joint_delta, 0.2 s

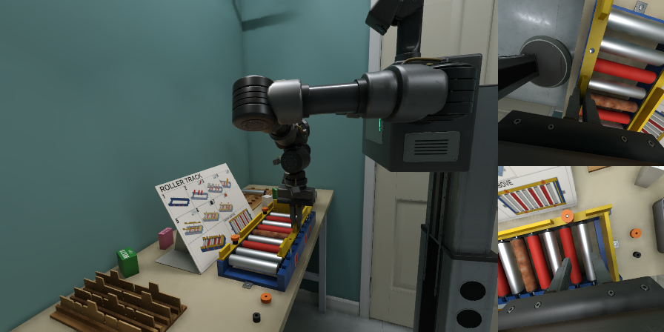R joints 97 10 -120 126 -70 -23 35, 422 -130 129, 25 -4 -97, -18 -98 0, 37. L joints 91 11 -113 124 -70 -11 100, 371 98 118, 0 0 -100, 98 -18 0, 7. Torso joints 853. Base. Camera 327 861 452, 24 -95 -18, -97 -23 -5

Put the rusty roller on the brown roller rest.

R502498502500498503502500 L529541507521501526479493 T498 B500500500
